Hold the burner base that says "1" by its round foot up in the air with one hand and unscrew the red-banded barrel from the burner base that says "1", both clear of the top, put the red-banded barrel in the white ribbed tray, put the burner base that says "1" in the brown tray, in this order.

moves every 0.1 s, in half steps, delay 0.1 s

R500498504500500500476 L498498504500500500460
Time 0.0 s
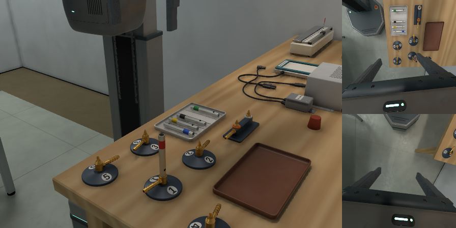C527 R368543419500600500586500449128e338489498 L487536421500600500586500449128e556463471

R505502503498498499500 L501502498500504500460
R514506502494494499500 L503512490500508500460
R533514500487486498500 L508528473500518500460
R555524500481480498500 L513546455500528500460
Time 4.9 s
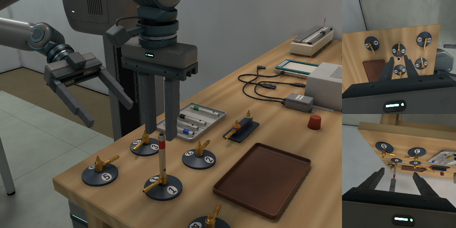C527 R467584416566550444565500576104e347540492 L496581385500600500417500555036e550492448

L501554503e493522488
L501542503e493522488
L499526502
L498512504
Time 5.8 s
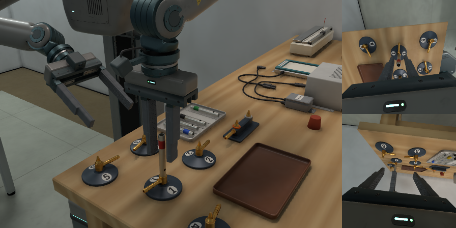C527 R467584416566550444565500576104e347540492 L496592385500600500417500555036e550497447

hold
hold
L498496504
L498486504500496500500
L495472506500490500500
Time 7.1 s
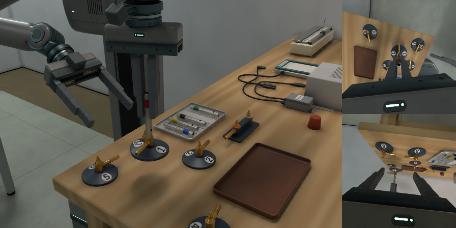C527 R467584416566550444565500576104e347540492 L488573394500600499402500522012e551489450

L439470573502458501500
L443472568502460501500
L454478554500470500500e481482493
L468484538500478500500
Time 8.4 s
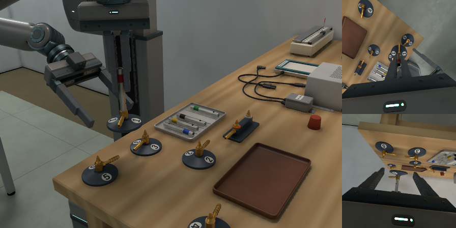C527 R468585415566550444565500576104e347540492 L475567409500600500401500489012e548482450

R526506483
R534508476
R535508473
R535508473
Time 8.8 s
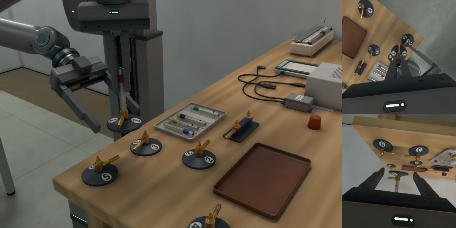C527 R472586412566550444565499576104e352540490 L475567409500600500401500489012e548482450

R532508475
R524506483
R516502490
R508500497
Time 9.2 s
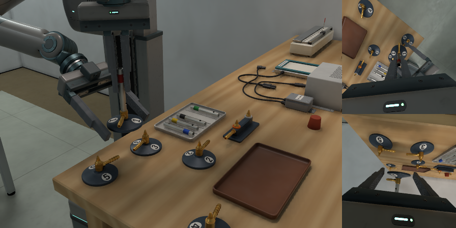C527 R478588407566550444565500576104e360539488 L475567409500600500401500489012e548482450

R504498500
hold
hold
hold
R498498504500500500460
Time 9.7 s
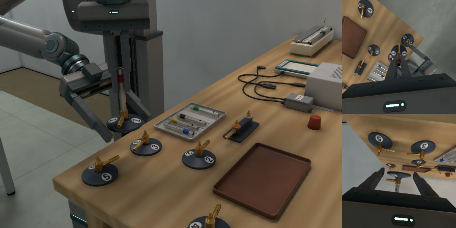C527 R479588406566550444565500576104e362539487 L475567409500600500401500489012e548482450

R498498504500500500460
R498498504500500500460
R500496504500500500490
R500498504500500500490
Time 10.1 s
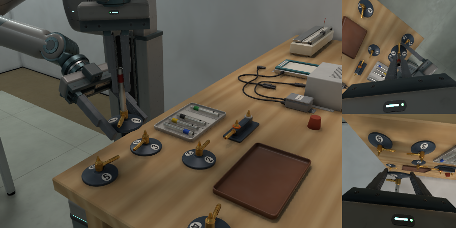C527 R478588406566550444565500576079e362539487 L475567409500600500401500489012e548482450

R500496504500500500490
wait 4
L499496502500454500500
L499496502499406502500
L497496501497372501500
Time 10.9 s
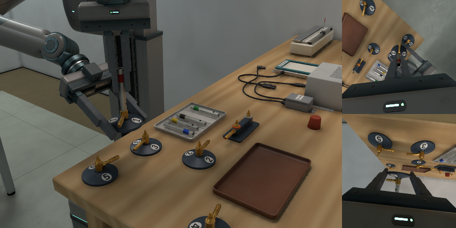C527 R479588406566550444565499576079e362539487 L475567409500600500403500476012e548482450

L497496501497362501500
L497496501498362499500
L497496501499362502500e487480500
R500498504 L497496501497362501500
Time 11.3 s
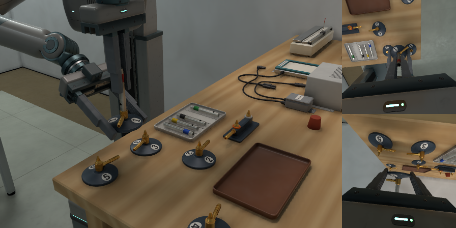C527 R478588406566550444565500576079e362539487 L475567409500600500442500418012e546477451

L500496500497360501500
L500496500497360501500
L498496499497360501500
L498496499497362501500
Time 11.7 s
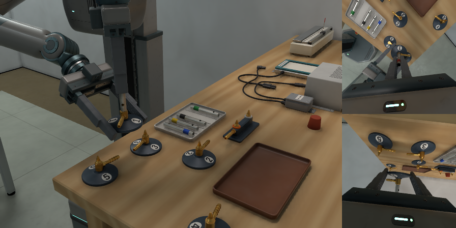C527 R478588406566550444565500576079e362539487 L475567409501600500532500405012e543473452

L500496500497362501500
L500496500497362501500
L502496501497360501500
L502496501497360501500
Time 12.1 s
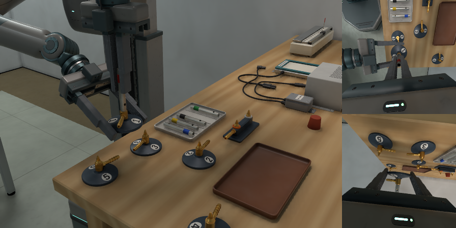C527 R478588406566550444565500576079e362539487 L475567409500600501592500460012e540467453

L502496501498360499500
L499496502498362499500
L501496503496362498500
L501496503496362498500
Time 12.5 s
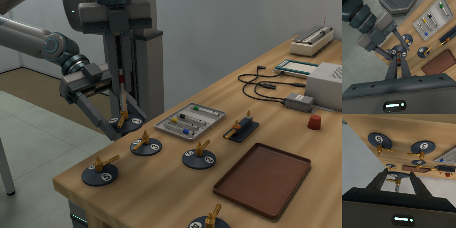C527 R479588406566550444565499576079e362539487 L475567409500600501595500531012e535459455

L501496503498360499500
L501496503498360499500
L501496503498360499500
L500496504496362498500
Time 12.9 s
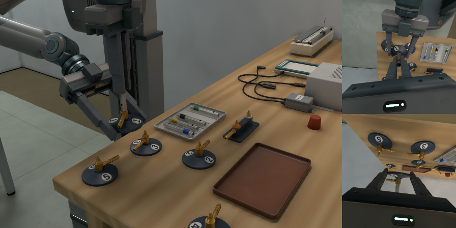C527 R479588406566550444565499576079e362539487 L475567409500600501530499595012e526451457

L500496504496370498500
L498496504496408498500e439468506
L499496502498452499500
hold
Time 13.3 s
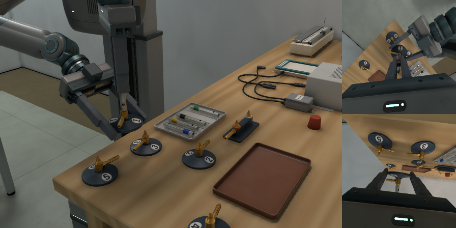C527 R478588406566550444565500576079e362539487 L475567409500600500463500593012e515443460

hold
hold
L501498503498500499511
hold
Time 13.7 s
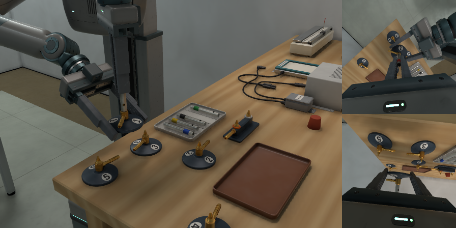C527 R479588406566550444565500576079e362539487 L476567409500600500460500592012e514442460

hold
hold
L498498504500508500500
L497498505500548500500e561544483
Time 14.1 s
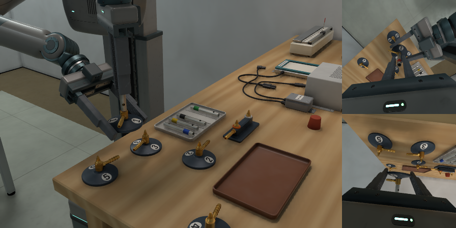C527 R478588406566550444565500576079e362539487 L476567409501600500460500592023e514442460

L497498505500592500500e615586473
L502498501500624500500
L504498497500634500500
L500496500500636500500
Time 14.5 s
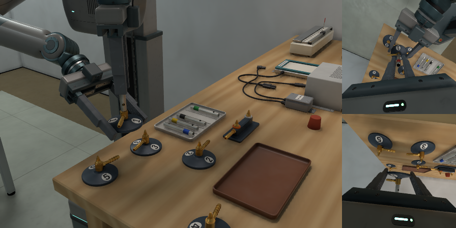C527 R479588406566550444565500576079e362539487 L476567409500600500512500599023e528452457

L496496503500638500500
L496498505500638500500
L499498502500638500500
L499498502500638500500
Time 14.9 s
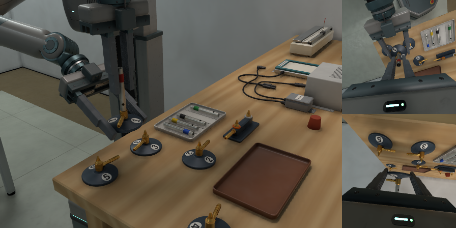C527 R478588406566550444565500576079e362539487 L475567409500600500582500558023e537462455

L499498502500638500500
L498498504500640500500
L498498504501640498500
L500498504499640497500
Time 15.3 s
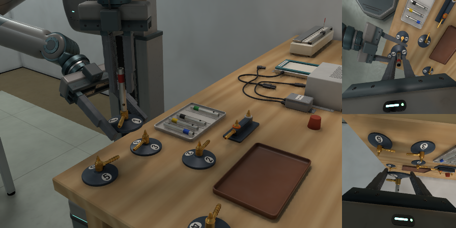C527 R479588406566550444565500576079e362539487 L475567409500600500598500478023e542470453

L499498502500638500500
L499498502500638500500
L499498502500638500500
L498498504500636500500e509530491
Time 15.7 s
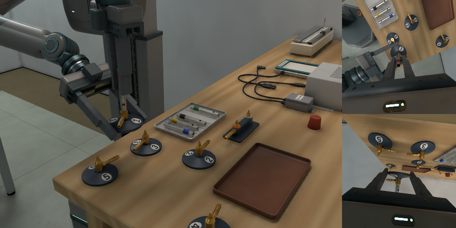C527 R478588406566550444565500576079e362539487 L475567409500600500549500413023e545475452

L498498504500634500500
L498498504500634500500e503516495
L499498502498636499500
L499496502498638499500
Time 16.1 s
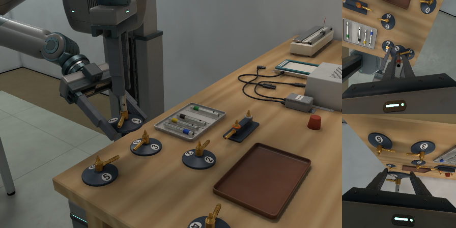C527 R479588406566550444565500576079e362539487 L475567409500600500471500404023e547479451

L498496504498640499500
L501498503501640498500
L499498502500634500500
L501498503500596500500
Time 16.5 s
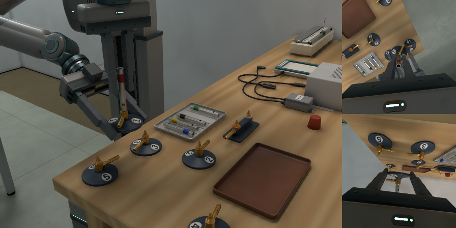C527 R478588406566550444565500576079e362539487 L475567409500600500409500458023e547481450

L498496504500552500500
hold
hold
hold
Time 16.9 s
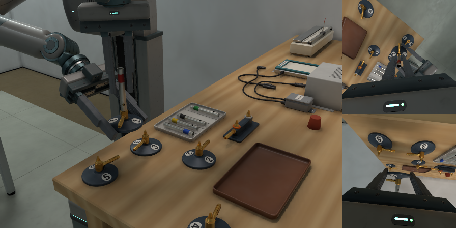C527 R479588406566550444565500576079e362539487 L475567409500600500401500489023e548483450

L499498502500500500477
hold
hold
hold
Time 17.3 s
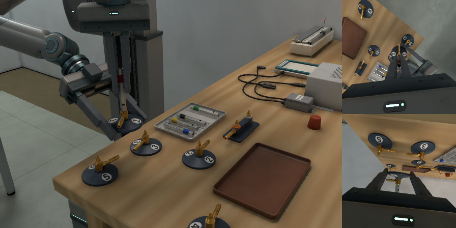C527 R478588406566550444565499576079e362539487 L475567408500600500401500489012e548483450

L500498504500494500500e502508496
L500498504500458500500e499504497
L500498504498412499500
L498498504498378499500
L498496504499366502500
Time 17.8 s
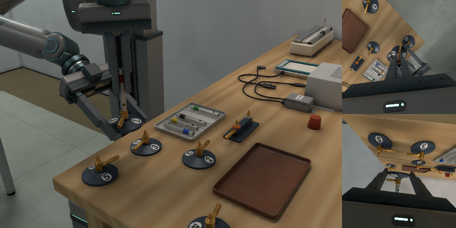C527 R479589406566550444565499576079e362539487 L475567409500600500405500468012e548483450

L498496504499362502500
L499496502499362502500e493484501
L499496502499360502500
L497498501497360501500
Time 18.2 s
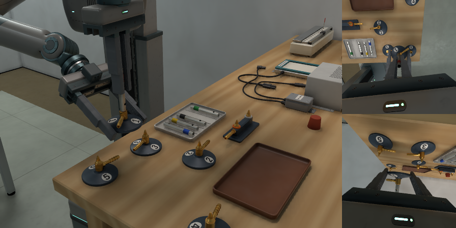C527 R478588406566550444565500576079e362539487 L475567409501600500458500409012e546479451

L497498501497360501500
L497496501497362501500
L497496501497362501500e488478503
L498496499497362501500
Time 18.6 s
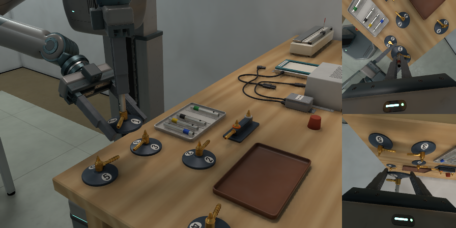C527 R478589406566550444565499576079e362539487 L475567409501600501540500408012e544474452

L498496499496360500500
L499496497496360500500
L498496499496360500500
L498496499496362500500
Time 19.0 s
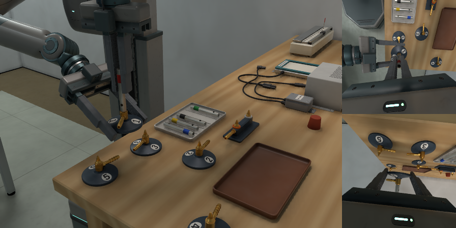C527 R478588406566550444565499576079e362539487 L475567409500600501595500468012e541469453

L500498500496362498500
L501496498496362498500
L501496498496360498500
L500496500496360498500
